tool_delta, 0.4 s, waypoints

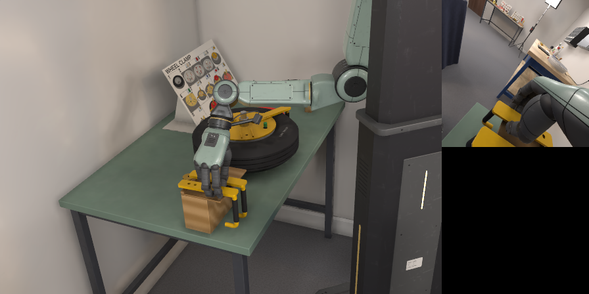R -66 757 1169, 0 100 0, -45 0 -90, 25, tips 19 33 148, 31 76 150, 9 78 150, -13 50 69. Base. Camera 1647, -4 47 88, 100 8 0

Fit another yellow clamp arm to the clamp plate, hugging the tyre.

R533498455500500503485t505539484i496478492m498480491r500500499 B500500500
